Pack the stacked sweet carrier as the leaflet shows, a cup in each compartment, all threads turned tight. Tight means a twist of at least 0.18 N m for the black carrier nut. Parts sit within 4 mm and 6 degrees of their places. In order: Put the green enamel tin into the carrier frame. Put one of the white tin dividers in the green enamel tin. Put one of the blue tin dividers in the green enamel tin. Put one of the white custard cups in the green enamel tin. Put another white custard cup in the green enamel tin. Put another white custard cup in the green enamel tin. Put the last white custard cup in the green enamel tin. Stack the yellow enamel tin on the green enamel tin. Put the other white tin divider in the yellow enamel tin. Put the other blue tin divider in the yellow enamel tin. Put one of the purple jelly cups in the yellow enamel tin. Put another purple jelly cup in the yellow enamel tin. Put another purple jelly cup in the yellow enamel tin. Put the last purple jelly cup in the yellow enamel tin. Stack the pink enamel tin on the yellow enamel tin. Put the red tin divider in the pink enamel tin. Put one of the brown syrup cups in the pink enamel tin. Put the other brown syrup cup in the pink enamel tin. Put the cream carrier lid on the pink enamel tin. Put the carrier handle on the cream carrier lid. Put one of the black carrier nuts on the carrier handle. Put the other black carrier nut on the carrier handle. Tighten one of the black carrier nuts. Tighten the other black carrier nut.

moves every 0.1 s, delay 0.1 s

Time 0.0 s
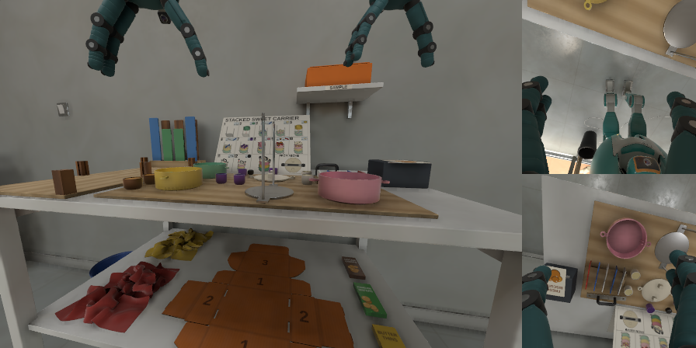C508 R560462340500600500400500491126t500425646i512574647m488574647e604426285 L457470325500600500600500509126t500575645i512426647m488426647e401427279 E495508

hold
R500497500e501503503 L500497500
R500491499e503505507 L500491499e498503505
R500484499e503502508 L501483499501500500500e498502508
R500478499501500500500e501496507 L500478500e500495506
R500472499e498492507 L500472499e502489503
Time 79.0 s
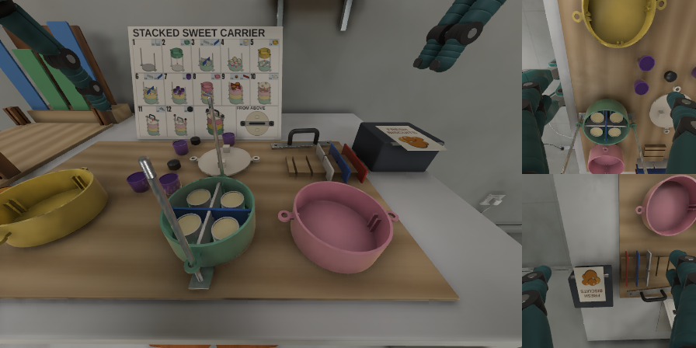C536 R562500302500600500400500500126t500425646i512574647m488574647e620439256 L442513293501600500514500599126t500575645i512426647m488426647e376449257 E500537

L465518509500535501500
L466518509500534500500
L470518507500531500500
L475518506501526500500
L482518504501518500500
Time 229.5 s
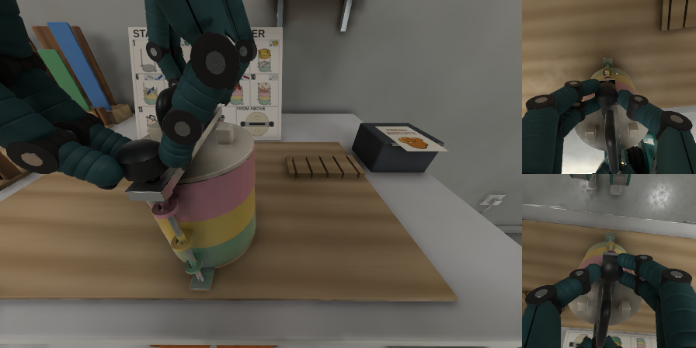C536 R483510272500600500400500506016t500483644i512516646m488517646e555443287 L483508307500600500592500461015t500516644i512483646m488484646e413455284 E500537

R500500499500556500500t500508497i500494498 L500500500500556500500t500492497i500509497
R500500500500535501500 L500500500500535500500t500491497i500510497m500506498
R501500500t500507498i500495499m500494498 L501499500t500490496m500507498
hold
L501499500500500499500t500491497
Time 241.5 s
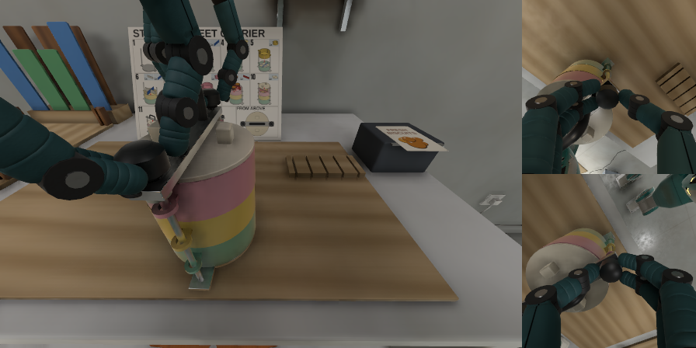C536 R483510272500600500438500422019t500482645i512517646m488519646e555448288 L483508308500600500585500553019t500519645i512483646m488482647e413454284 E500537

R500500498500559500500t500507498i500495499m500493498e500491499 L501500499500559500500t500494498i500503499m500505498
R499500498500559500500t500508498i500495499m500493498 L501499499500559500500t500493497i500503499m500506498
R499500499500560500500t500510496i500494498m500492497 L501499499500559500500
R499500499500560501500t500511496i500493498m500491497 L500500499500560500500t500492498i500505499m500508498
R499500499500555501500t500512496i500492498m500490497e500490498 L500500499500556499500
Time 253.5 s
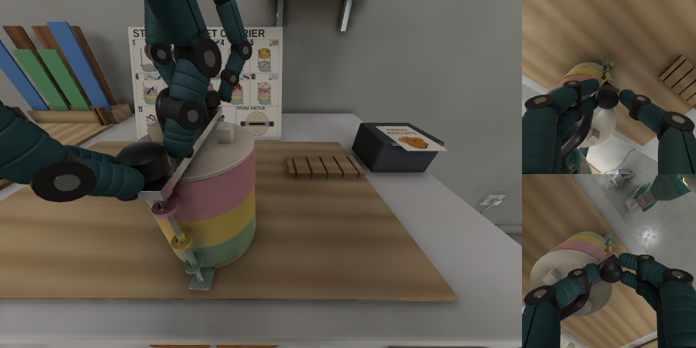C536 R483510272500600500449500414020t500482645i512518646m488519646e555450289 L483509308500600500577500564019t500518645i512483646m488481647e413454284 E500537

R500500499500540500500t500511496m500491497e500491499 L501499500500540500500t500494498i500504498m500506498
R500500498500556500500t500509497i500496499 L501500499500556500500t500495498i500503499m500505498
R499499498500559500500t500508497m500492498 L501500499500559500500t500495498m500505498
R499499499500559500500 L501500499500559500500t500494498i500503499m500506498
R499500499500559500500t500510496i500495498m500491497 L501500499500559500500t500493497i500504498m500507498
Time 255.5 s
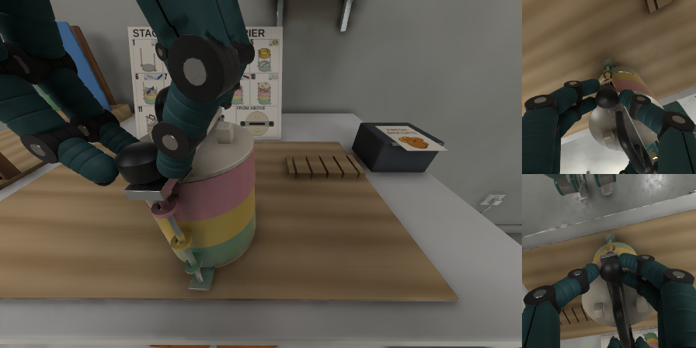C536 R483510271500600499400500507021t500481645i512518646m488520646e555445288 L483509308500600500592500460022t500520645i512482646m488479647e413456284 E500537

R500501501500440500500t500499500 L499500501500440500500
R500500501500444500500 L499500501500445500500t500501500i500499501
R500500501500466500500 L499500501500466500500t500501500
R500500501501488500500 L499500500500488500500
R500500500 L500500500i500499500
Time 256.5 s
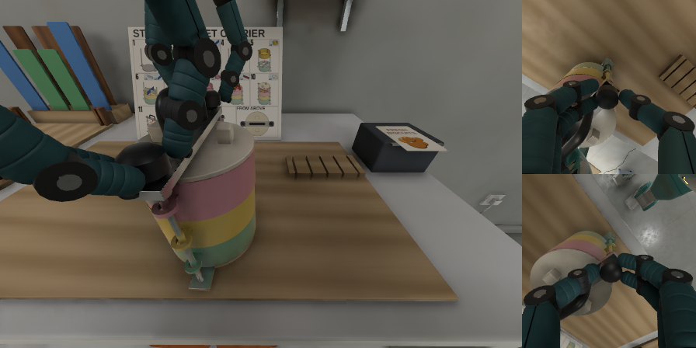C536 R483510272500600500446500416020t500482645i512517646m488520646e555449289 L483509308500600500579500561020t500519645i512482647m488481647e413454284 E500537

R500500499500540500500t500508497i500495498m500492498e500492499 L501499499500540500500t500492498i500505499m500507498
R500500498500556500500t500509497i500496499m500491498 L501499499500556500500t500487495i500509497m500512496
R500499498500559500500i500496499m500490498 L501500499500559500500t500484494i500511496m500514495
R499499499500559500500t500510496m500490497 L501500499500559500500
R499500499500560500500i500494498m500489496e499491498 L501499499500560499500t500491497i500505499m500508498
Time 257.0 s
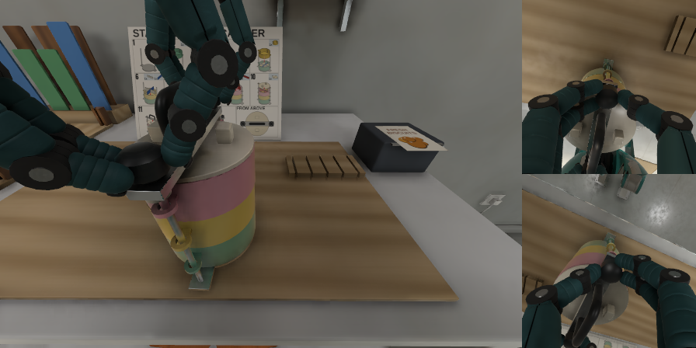C536 R483510272500600500406500466016t500484645i512515646m488519646e555447288 L483509308500600500600500501015t500517644i512486646m488483646e413455284 E500537

R499500499500560501500t500508497i500496499m500491497 L500499499500560499500t500493498i500504499m500507498
R499500499500555501500t500507498i500497499m500492498 L500500499500555500500
R499500500499534500500t500508497 L500500499500534500500t500494498i500503499m500506498
R500500500499513500500 L500500500500513500500
Rt500505498i500499499m500494498 Lt500495498i500502499m500505498
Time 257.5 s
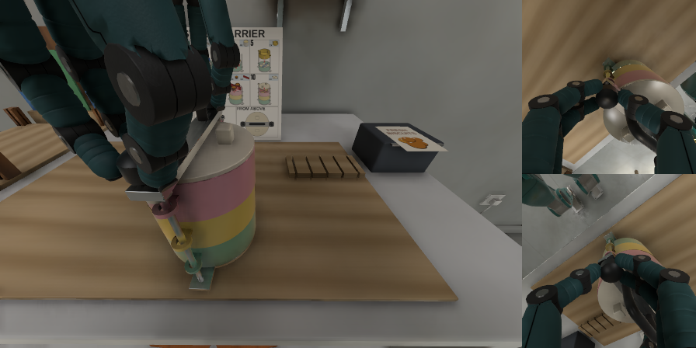C536 R483510271500600500419500558016t500483645i512514646m488518647e555444287 L483509308500600500557500418016t500517645i512485646m488483647e413457284 E500537

hold
R500500500500502500500t500503499i500499500m500495499 L500500500500502500500t500496499i500501500m500503499
R500500500500513500500t500501500i500499500m500498500e499494499 L500500500500513500500t500499500m500501500
R499500500500520500500t500499500i500501500m500501500 L500500499500519500500t500501500i500499500m500499500
R500500500500494500500t500498500i500502500m500502500 L500500500500493500500t500502500i500498500m500498500
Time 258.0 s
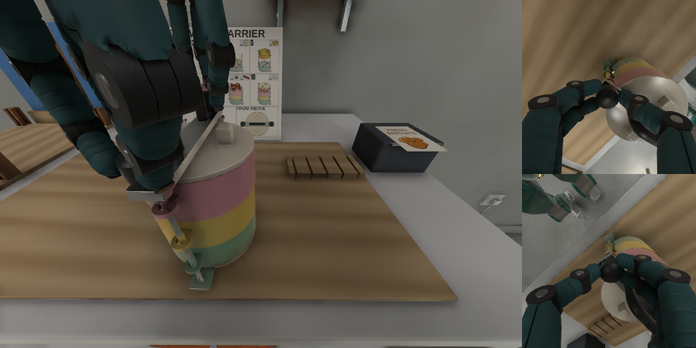C536 R483510271500600500427500569018t500483645i512515646m488519647e554442287 L483509307500600500546500411017t500518645i512484646m488483647e413457284 E500537

R501500500500460500500t500498500i500503500m500502500 L501500501500460500500t500503500i500497500m500497500
R502500501500444500500i500502500 L500500502500444500500e500494499
R501500501500441499500 L500500501500441500500t500501500
R501500501501440499500 L499499501500441500500
R501500501500440500500t500499500i500501500 L499501501500441500500i500499500
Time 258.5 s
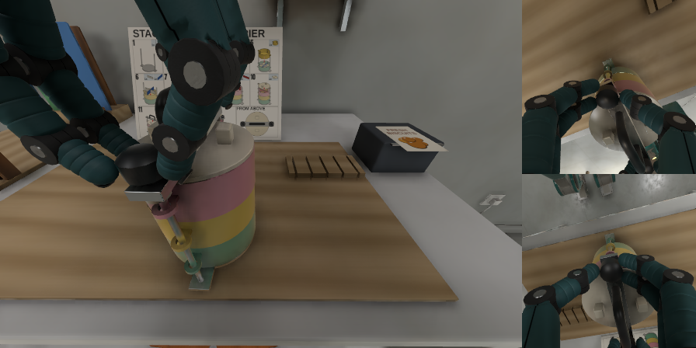C536 R483510271501600500400501496022t500481645i512518646m488521647e555447288 L483509308500600500596500471023t500521645i512481646m488480647e413455284 E500537

R501500501500441500500i500502500e501505501 L499500501500441500500
R500500502500445500500t500498500 L499500501500445500500i500498500
R500500501500465500500i500502501 L499500500500465500500
Rm500499500 Lt500501500
hold
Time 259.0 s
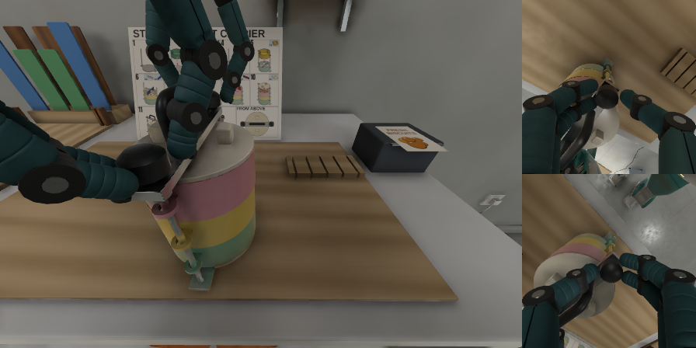C536 R483510272500600500437500422025t500479645i512520646m488521647e555449288 L483509308500600500585500552024t500521645i512480646m488479647e413455284 E500537

hold
R500500500500486500500i500499499m500498499 L500500500500486500500t500499500m500501500
R499500500500478500500t500507498i500494498m500493498 L500500500500478500500t500492498i500505499m500506498
R500500500500506500500t500516494i500487495m500486495 L500500500500506500500t500497500i500503500m500504500
R500500499500540500500t500524489i500481493m500481493 L501500500500541500500t500494498i500505499m500505499
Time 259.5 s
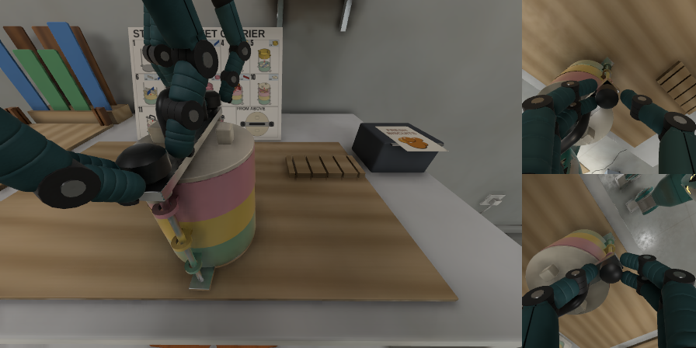C536 R483510272500600500452500412023t500479645i512519646m488519646e555450289 L483509308500600500574500567023t500520645i512480646m488481647e412454284 E500537

R500499499500556500500t500520491i500485495m500482493e500490498 L501500499500556500500t500487495i500510497m500511497
R500499499500559500500t500516493i500489497m500484494 L501500499500559500500t500481491i500514495m500515494
R499499499500560500500t500511496i500494499m500488496 L501499500501559500500t500488495i500508497m500510496
R499499499500560500500t500510496i500495498m500489496 L501499500501559500500t500490496i500506498m500509497
R499499500500559500500m500489497e498489498 L500499499500560500500t500490497
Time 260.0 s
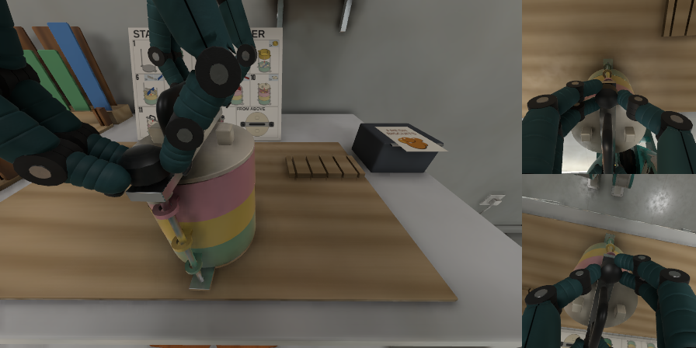C536 R483511271500600500400500499016t500483644i512514645m488518646e555446288 L483509308500600500595500469015t500516644i512485645m488484646e413456284 E500537

R499500500500555500500t500509496i500495498m500490497 L500499499500556500500
R500499500500535500500t500509497i500496499 L501499500500535500500t500488496i500507498m500510497
R500499500500513500500i500495499 Lt500489496m500509497
Ri500496499m500491497 Lt500491496i500506498m500508497
Rt500508497 Li500505498
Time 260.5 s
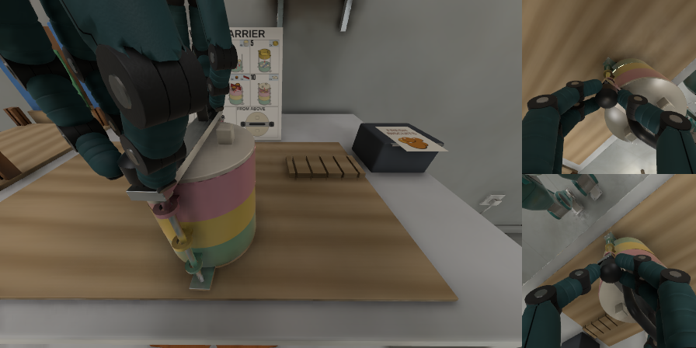C536 R483511271500600500419500559016t500483644i512515645m488518646e555443287 L483509307500600500557501418015t500516645i512485646m488484646e413457284 E500537

R501500500500502500500t500506498i500497499m500493498 L501500500500502499500t500494498i500504499m500506498
R500500500500514500500t500502499i500499499m500498499 L500500500500514499500t500498500i500501500m500502500
R500500500500520500500t500499500i500501500m500501500 L500499500500520500500t500501500i500499500m500499500
R501500500500493500500t500498500i500502500m500502500 L501500501500493500500t500502500i500498500m500498500
R502500500500460500500 L501500501500459500500t500502500i500497500m500497500
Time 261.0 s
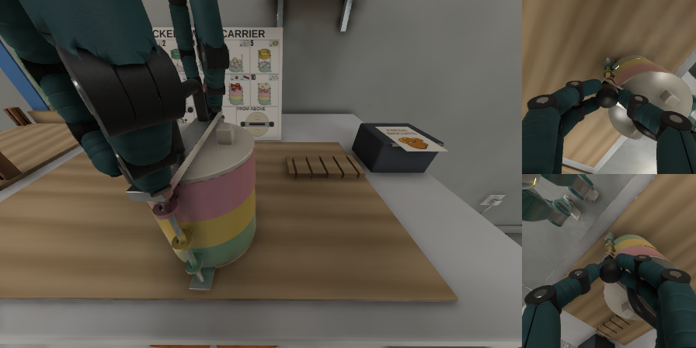C536 R483511271500600500429500571019t500482645i512515645m488519647e555443287 L483509307500600500543500410018t500518645i512483646m488483647e413457284 E500537

R502500501500444499500e501506502 L500500501500444500500i500498500e501494500
R501500501500441499500 L500500501500441500500
R501499501500440500500 L499500501500441500500
R501500501500440500500 L499500501500441500500
R501500501500441500500 L499500501500440500500t500501500i500499500
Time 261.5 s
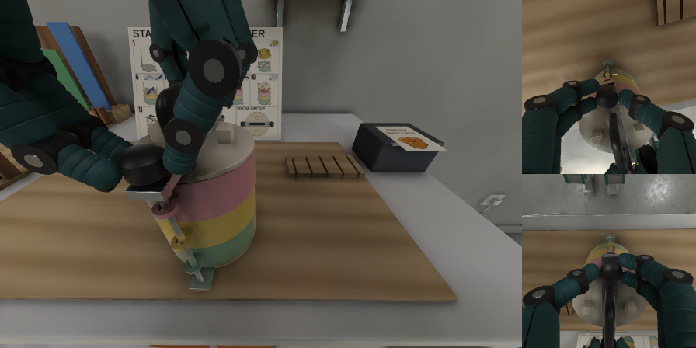C536 R483510272500600500401500485021t500481645i512517646m488520646e555447288 L483509308500600500598500481022t500520645i512481646m488480647e413455284 E500537

R500500501500445500500e500504501 L499500501500444500500
R500500500500465500500 L499500501500466500500
R500500500 L500500500500488500500t500501500i500499500
Ri500501500 Lt500501500
Rt500499500i500502500
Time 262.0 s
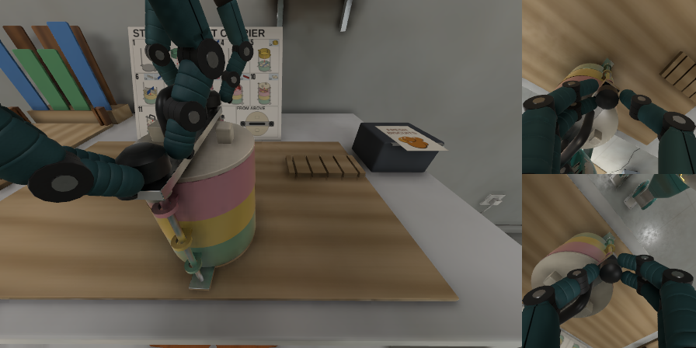C536 R483510272500600500438500421021t500481645i512517646m488520646e556449289 L483509308500600500584500554023t500521645i512480646m488480647e413455284 E500537

R500500500500498500500t500502501i500499501m500496500 L500500500500498500500t500496500i500503500m500504500
R500500501500486500500t500502499i500499500m500498499 L499500500500486500500t500496499i500502500m500503499
R500500501500480500500t500510496i500493498m500492497 L499500500500480500500t500489496i500508498m500509497
R500500500500507500500t500517492i500487495m500486495 L500500500500507500500t500498499i500501500m500503499
R500500499500540500500t500516494i500488496 L501500500500540500500t500492497i500505498m500507498
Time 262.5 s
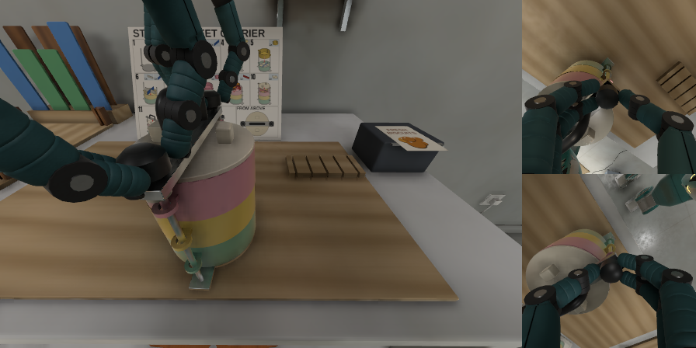C536 R483510272500600500451500413017t500483644i512516645m488518646e556450289 L483509308500600500575500566018t500518645i512483646m488482646e413455284 E500537

R499499498500556500500t500512495i500492497m500488496 L501499499500556500500t500487495i500508497m500511496
R499499498500559500500t500510496i500494498m500489496e498489498 L501500499500559500500t500484494i500510496m500513496e501500500
R499499499500559500500m500490497 L501500499500560500500t500485494
R499499499500559500500t500510497i500495499 L500499499500560500500i500508497
R498500500500560500500 L500499499500559500500t500487495i500508498m500512496
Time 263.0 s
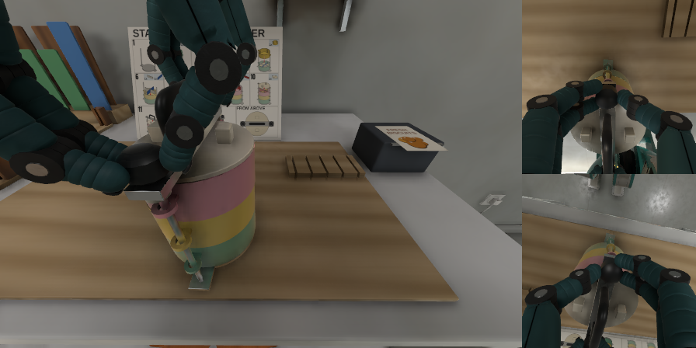C537 R481511271500600500400500498016t500484644i512514645m488518646e553446287 L481510307500600500595500468015t500517645i512485645m488483646e411457283 E500537

R498500500500556500500e499491498 L500500499500555500500t500488495i500507498m500511496
R499500500500535500500 L500500499500535500500i500506498m500510496
Rt500509497i500496499m500491498 Lt500489496
Rt500508497m500492498 Lt500490496m500509497
R500500501500500500500i500497499 Li500505498
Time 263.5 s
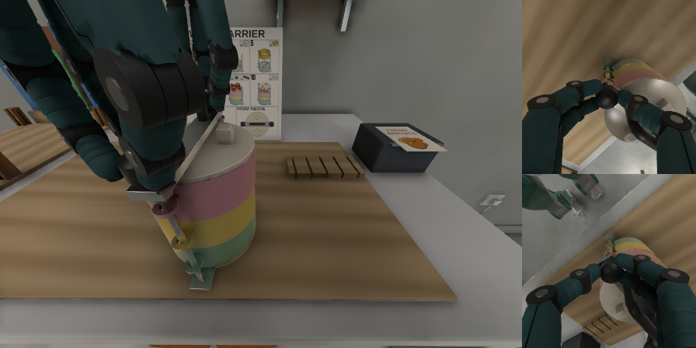C536 R483511271500600500419500559016t500483645i512514646m488518646e554443287 L483509307500600500557501418016t500517645i512485645m488483646e413457284 E500537

R500500501500502500500t500505498i500498499m500494498 L500499500500502500500t500493498i500504499m500507498
R500500500500514500500t500502500i500499500m500498500 L500499500500514500500t500497499i500501499m500503499
R500500500500520500500t500499500i500501500m500501500 L500500500500520500500t500501500i500499500m500499500
R501500501500493500500t500498500i500502500m500502500 L500500500500494500500t500502500i500498500m500498500
R502500501500460500500i500502500m500502500 L500500501500460500500m500498500
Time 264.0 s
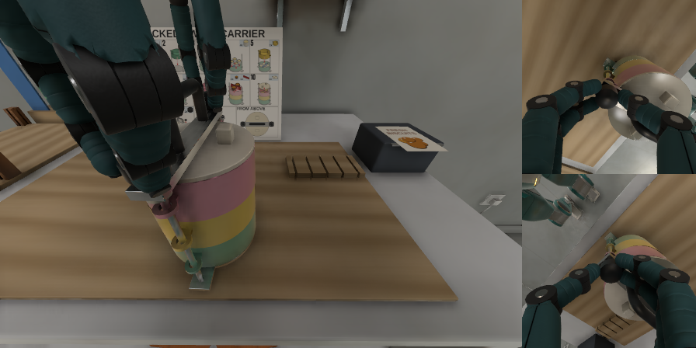C536 R482510271500600500429500570019t500482645i512515646m488519647e554443287 L483509307500600500544501410018t500518645i512483646m488482647e413457284 E500537

R502500501500444500500i500502500e502507502 L500500502500444500500
R501500500500441500500m500501500 L500500502500441500500
R501500500500441500500 L499500501500441500500
R501500501500441500500 L499499501500441500500e499494499
R500500501500441500500t500499500i500501500 L499500501500440500500
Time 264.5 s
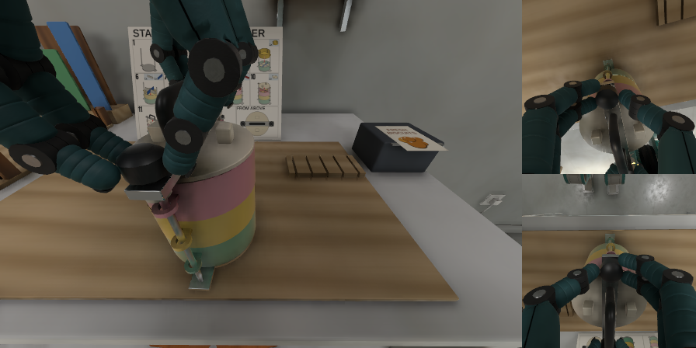C536 R483510272500600500401500485022t500481645i512518646m488521647e555447288 L483509308500600500598500481021t500520645i512482646m488480647e413456284 E500537

R500500501501445500500m500499500e499504500 L499500501500444500500i500499500
R500500501500465500500 L499500500500466500500
R500500500500487500500t500499500i500501500 L500499500500488500500
Ri500502500m500501500
R500500500m500501500
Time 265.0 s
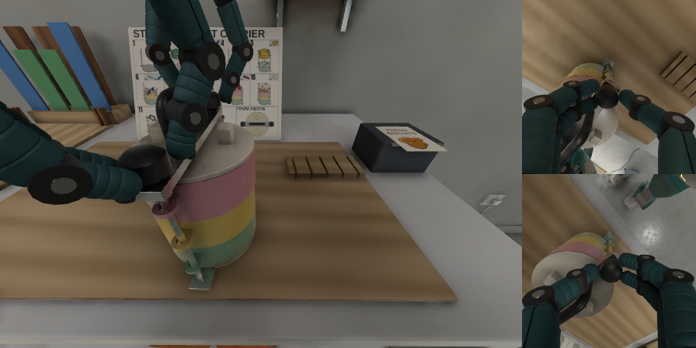C536 R483511272500600500438500421023t500480645i512519646m488520647e556449289 L483509308500600500584500554021t500520645i512482646m488480647e413454284 E500537

R500500500500498500500t500503501i500497501m500496500 L500500500501498500500t500498501i500502501m500504500
R500500501500486500500t500503499i500497499m500496499 L499500500501486500500t500498499i500501500m500503499
R500500501500480500500t500511496i500491497m500490497 L499500500500480500500t500490496i500507498m500509497
R500500500500507500500t500503499i500498499m500497499 L500500500500507500500t500483492i500512495m500514495
R500500499500541500500t500506498i500496499m500494498 L502500500500540500500t500483493i500512496m500514495
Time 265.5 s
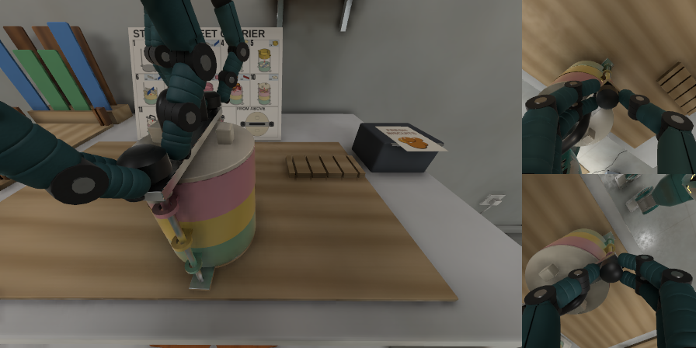C536 R483511272500600500451500413017t500483644i512516645m488518646e556450289 L483509308500600500575500566017t500517644i512484645m488482646e413454284 E500537

R500499498500556500500t500510497i500494499m500490497e499490498 L502500499500556500500i500510497
R500499498500559500500i500493498 L501499498500559500500t500487495i500507498m500512496
R499500498500559500500 L501499498500560500500
R499500499500559500500 L501500498500560500500
R499499499500560500500t500508498i500496499m500492498e498490498 L500500498500559500500t500488495m500511496
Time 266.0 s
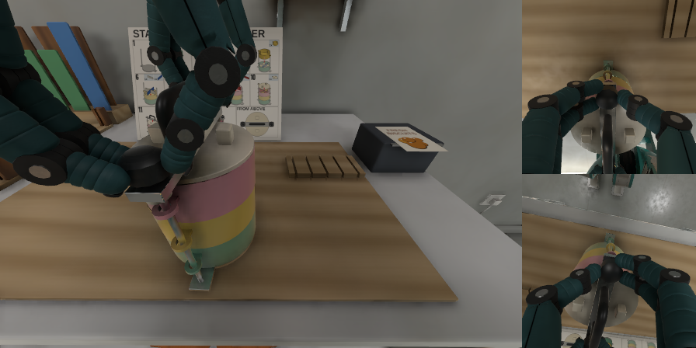C536 R483511272500600500401500487016t500484645i512515645m488518646e555447288 L483509308500600500598500479015t500517644i512486645m488483646e413456284 E500537

R499500499499556500500t500507498 L500500498500555500500
R499500500500535500500i500497499m500493498 L500500499499535500500t500489496i500506498m500510497
Rt500506498
Rt500505498i500498499m500494498 L499499499500502500500t500494498i500502499m500507498
R500500500t500504498m500495498
